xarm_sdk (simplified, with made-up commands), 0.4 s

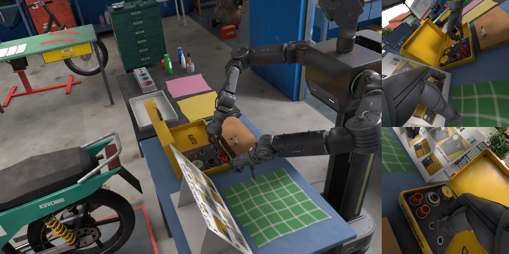R 577 -138 82, 0 0 -100, 93 38 0, 3, tips 13 30 104, 20 43 106, 5 47 105, -8 35 48, -18 34 44. L 577 143 125, 2 -1 -100, -57 82 -2, 81, tips 13 9 104, 20 -88 105, 6 -88 105, -8 -34 56, -18 -33 51. Base. Camera 968 960 993, -20 -80 -57, -94 32 -12
right.set_servo_cartesian([577.4, -138.4, 81.6, -180.0, -0.3, 112.2])
right.set_gripper_position(28)
right.move_thumb(12.9, 29.7, 104.4)
right.move_index(20.1, 42.9, 105.7)
right.move_middle(4.9, 47.1, 105.4)
right.move_ring(-8.2, 35.2, 48.1)
right.move_little(-18.2, 34.0, 44.2)
left.set_servo_cartesian([576.6, 142.8, 125.2, -178.7, 0.4, -144.9])
left.set_gripper_position(850)
left.move_thumb(12.6, 9.0, 103.7)
left.move_index(20.4, -87.8, 104.8)
left.move_middle(5.5, -87.7, 105.0)
left.move_ring(-8.3, -33.7, 55.7)
left.move_little(-18.2, -32.6, 50.5)
base.move(0.0, 0.0, 0.0)

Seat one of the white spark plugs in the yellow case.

right.set_servo_cartesian([578.3, -139.0, 78.9, -180.3, -0.9, 112.2])
right.set_gripper_position(0)
right.move_thumb(13.8, 36.4, 102.0)
right.move_index(19.1, 39.4, 104.5)
right.move_middle(5.5, 43.1, 103.4)
right.move_ring(-8.2, 35.3, 47.9)
right.move_little(-18.0, 34.1, 44.2)
left.set_servo_cartesian([576.6, 143.0, 125.2, -178.7, 0.4, -144.9])
left.move_thumb(12.6, 9.1, 104.0)
left.move_index(20.4, -87.2, 105.2)
left.move_middle(5.6, -87.9, 104.9)
left.move_ring(-8.0, -33.8, 55.9)
left.move_little(-17.6, -32.6, 51.0)
base.move(-0.2, 0.0, 0.0)
